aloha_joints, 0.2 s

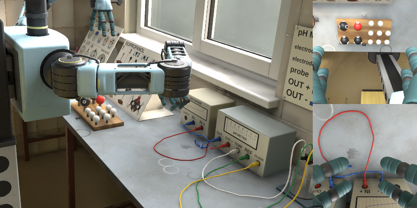R joints 91 31 -89 92 -91 91 151, 501 -101 147, 3 0 -100, -1 100 0, 37, tips 19 -27 111, 19 26 111, -19 27 111, -19 -27 111. L joints 142 60 -107 106 -57 110 -41, 380 265 377, 0 0 -100, 0 -100 0, 112, tips 19 66 131, 19 -66 131, -19 -66 131, -19 66 131. Torso joints 636. Base. Camera -249 -1173 663, 50 79 -36, 85 -52 5
[2.483, 1.042, -1.862, 1.852, -0.988, 1.927, -0.722, 1.00, 0.019, 0.066, 0.131, 0.019, -0.066, 0.131, -0.019, -0.066, 0.131, -0.019, 0.066, 0.131, 1.587, 0.541, -1.549, 1.608, -1.589, 1.586, 2.632, 0.33, 0.019, -0.027, 0.111, 0.019, 0.026, 0.111, -0.019, 0.027, 0.111, -0.019, -0.027, 0.111, 0.636, 0.000, 0.000, 0.000]

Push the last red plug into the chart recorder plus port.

[2.483, 1.042, -1.862, 1.852, -0.989, 1.927, -0.722, 1.00, 0.019, 0.066, 0.131, 0.019, -0.066, 0.131, -0.019, -0.066, 0.131, -0.019, 0.066, 0.131, 1.600, 0.556, -1.534, 1.644, -1.555, 1.619, 2.654, 0.33, 0.019, -0.027, 0.111, 0.019, 0.026, 0.111, -0.019, 0.026, 0.111, -0.019, -0.027, 0.111, 0.636, 0.000, 0.000, 0.000]
